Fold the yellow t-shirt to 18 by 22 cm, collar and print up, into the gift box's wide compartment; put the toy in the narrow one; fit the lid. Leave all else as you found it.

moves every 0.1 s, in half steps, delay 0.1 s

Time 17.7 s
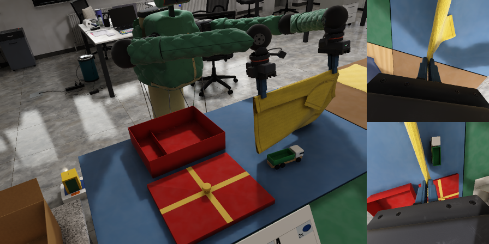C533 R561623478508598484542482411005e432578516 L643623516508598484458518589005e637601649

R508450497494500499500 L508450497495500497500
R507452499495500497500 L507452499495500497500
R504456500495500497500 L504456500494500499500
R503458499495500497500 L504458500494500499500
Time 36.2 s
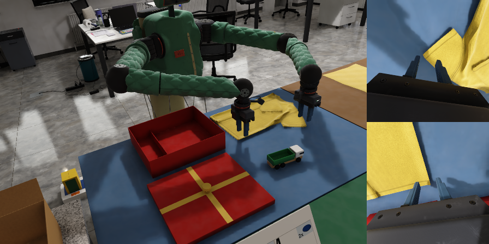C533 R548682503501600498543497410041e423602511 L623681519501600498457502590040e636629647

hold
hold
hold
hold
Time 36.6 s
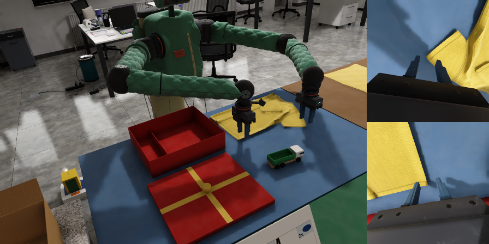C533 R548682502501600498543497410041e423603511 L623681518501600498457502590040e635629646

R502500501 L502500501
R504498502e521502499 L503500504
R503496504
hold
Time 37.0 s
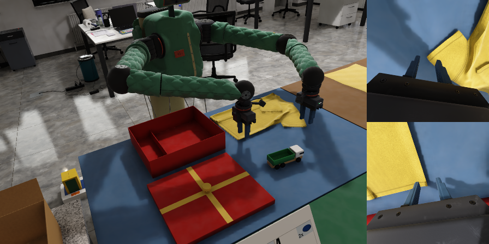C533 R549683502501600498543498410041e424602511 L624682518501600498457502590040e635629646

hold
hold
R497504505 L498504504
R495512509502500501500 L498514504
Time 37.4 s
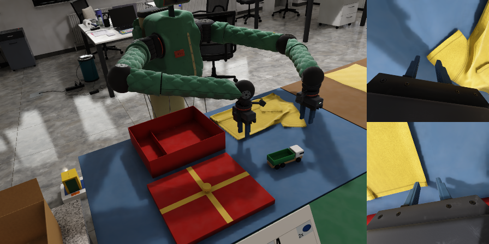C533 R549683502501600498543498410041e424602511 L624682518501600498457502590040e635629646

R493518510 L495522504502500501500
R493520510502500501500 L495522504
R495518511502500501500 L495520504
R496516507502500501500 L498518504
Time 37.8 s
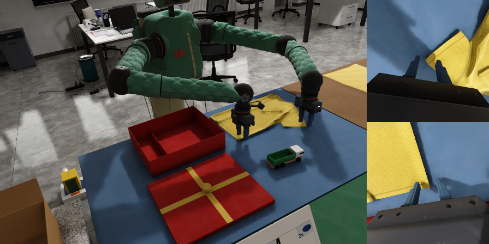C533 R547688504500600499543499410041e423604511 L623687518500600499457501590040e635631646

R499510506502500501500 L498514504502500501500
R498508504 L498510504
R501504503 L499504502
R499502502500500500496 L501502503498500499497
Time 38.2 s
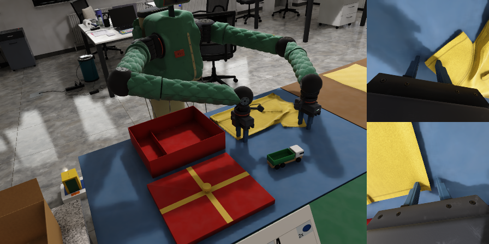C533 R547690504500600500543500410041e423605511 L623690518500600500457500590040e634633645

R500502504 L500502504
R499502506500500500492 L499500506500500500493
R499500506 L499502506
R497500505500500500496 L497502505500500500496
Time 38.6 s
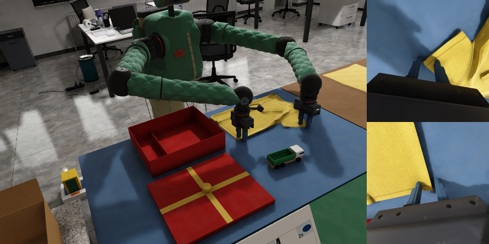C533 R547690504500600501543501410032e423606511 L622690519500600500457500590033e635633645

R496500507 L496500507
R498502508498500499497 L498500508497500501495
R498500508 L498500508
R498500508500500500494 L499502506500500500497
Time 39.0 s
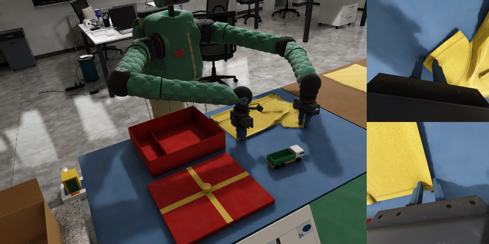C533 R546690505500600500543500410025e423606511 L622690520500600500457500590023e635633646

L499502506
R497502505500500500497 L499502506500500500496
R496502507 L498500508
R496500507500500500497 L498500508500500500496
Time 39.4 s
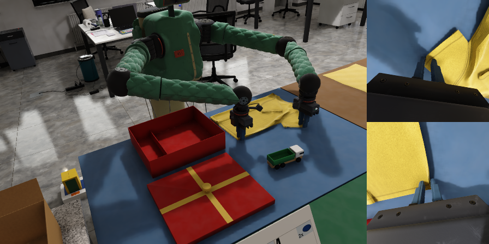C533 R546690506500600501543501410016e422606511 L622690520500600500457500590016e635633647

R496500507 L498502508
R497502505498500499493 L498502508498500499494
R498502508498500499493 L498500508498500499494
R498502508499500502495 L500502509500500500495
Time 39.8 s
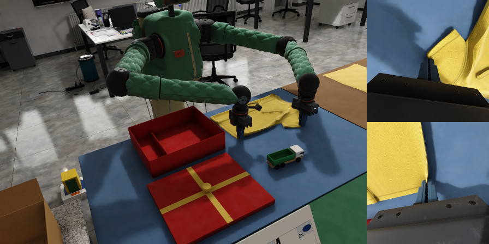C533 R546690507501600500543500410004e422606511 L621690521500600500457500590003e636633648

R496502507 L500502509
R496502507 L498502508
hold
hold
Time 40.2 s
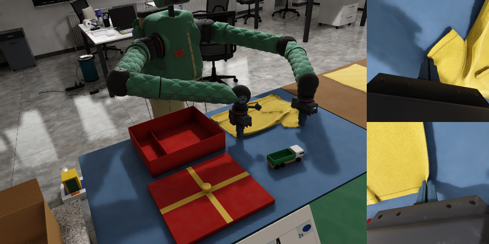C533 R545690508500600500543500410003e422606511 L621690522500600500457500590002e637633648

hold
R498498504498500499500 L499492506498500499500
R498492504496500498500 L498482508496500498500
R497488505495500497500 L497472510494500499500
R499486506495500497500 L497466510494500499500
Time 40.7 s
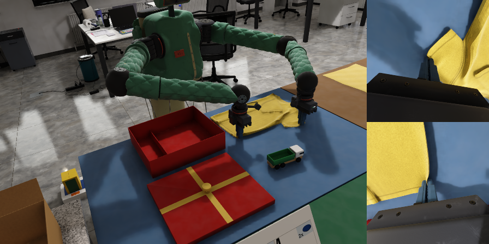C533 R545690508501600499543499410003e421605511 L620688523501600498457502590002e637633650

R499484506495500497500 L496466512495500497500
R499484506495500497500 L495468513495500497500
R497484505495500497500 L494468515495500497500
R498484508493500496500e509496500 L494468517495500497500
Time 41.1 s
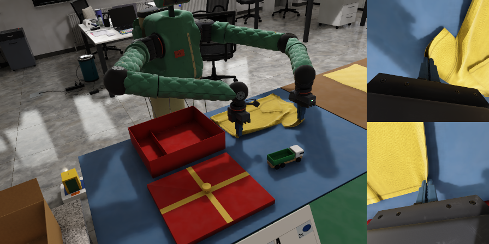C533 R545687509503600495543494410003e419604511 L619681525503600494457507590002e640629654

R498484508493500496500e509494500 L493468519495500497500
R497484510493500496500 L491466522494500499500
R495484511493502496500 L490464524492500498500
R494484512493502496500 L488466528493500496500
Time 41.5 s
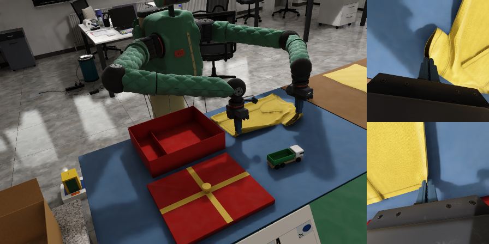C533 R544684510505599490542488410003e417601512 L618675529505599489458512590002e643627659

R495486513492500498500 L487466529493500496500
R495486513492500498500 L484468532493500496500
R494486515491500495500 L486470536492500498500
R492486516491500495500 L484472539490500497500
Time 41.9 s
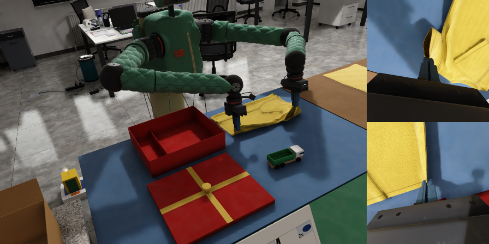C533 R543682512507599485542483411003e416600512 L615669534507599485458517589002e645625663

R494488517493500496500 L483474541491500495500
R494490517493500496500 L481478542493500496500
R493490519491500495500 L480480544493500496500
R493490519490500497500 L479484545493500496500
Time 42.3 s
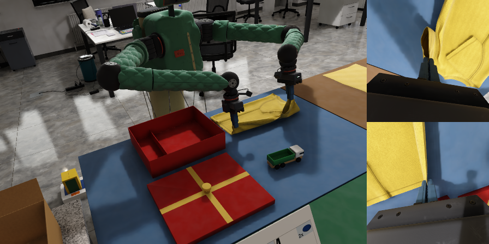C533 R542680515510597480541477412003e413599512 L611665542510597479459523588002e649624671

R493490519490500497500 L478486547491500495500
R493492519491500495500 L478490547490500497500
R490496520491500495500 L481494546490500497500
R491498518491500495500e506496501 L478498547493500496500
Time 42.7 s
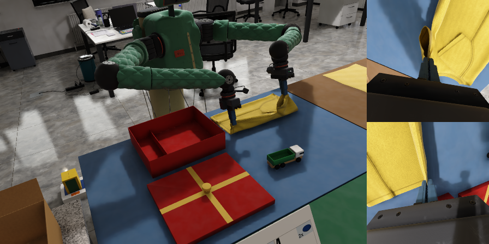C533 R540679519513595473540470414003e411599513 L607663552513595472459530586002e652624680

R493498519490500497500e507498499 L478502547493500496500
R493498519491500495500e509502500 L478506547491500495500
R493500519491500495500e505508498 L482508544491500495500
R494500517491500495500 L479510541493500496500
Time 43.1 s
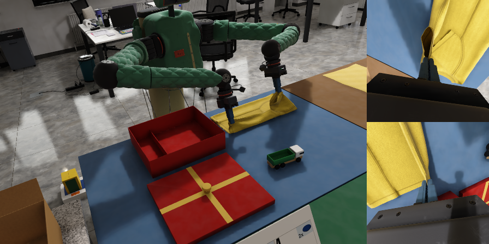C533 R538679522516593467539463416003e410598513 L603664561516593467460537584002e654625688

R494502517491500495500 L480512539492500498500
R492504516493500496500 L481518537490500497500
R493504514492500498500 L486520536491500495500
R494504512492500498500 L485522533493500496500e503512524
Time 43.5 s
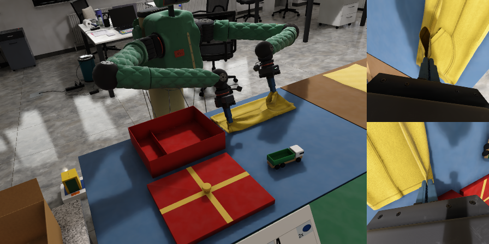C533 R537680525518591462538458418003e409599513 L599667569518590461461543582002e656628696

R495506513491500495500 L486522531493500496500
R494506512491500495500 L485524528493500496500
R495506511493500496500 L487524525493500496500
R495506509493500496500 L489526521493500496500
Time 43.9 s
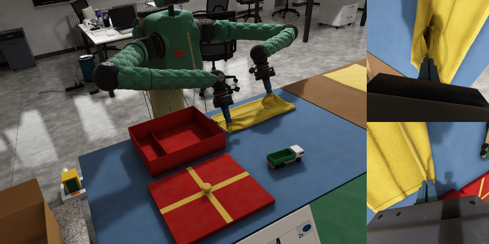C533 R536682528521588456537452421003e409600513 L596672575520588457463548579002e656630701

R495508509493500496500 L490524520493500496500
R496506507493500496500 L492524516493500496500
R497506505495500497500 L493522514495500497500
R497506505495500497500 L494522512495500497500
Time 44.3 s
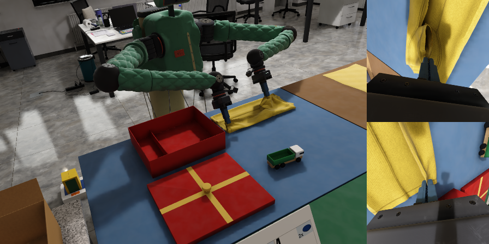C533 R535683529523585453536447423003e409601512 L594678578522585452464553577002e656634705

R497506505495500497500 L495520511495500497500
R497504505495500497500 L495520511495500497500
R497504505495500497500 L495520509495500497500
R498504504494500499500 L496516507495500497500
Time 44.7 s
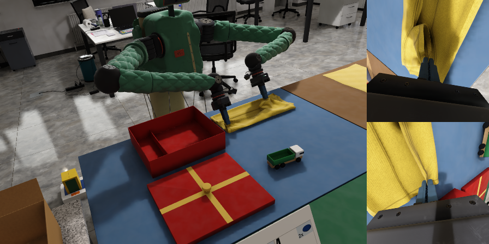C533 R535685530524583450535444425003e410603512 L593683580524583450465556575002e656637708

L498508504
L499502502
L499498502
hold
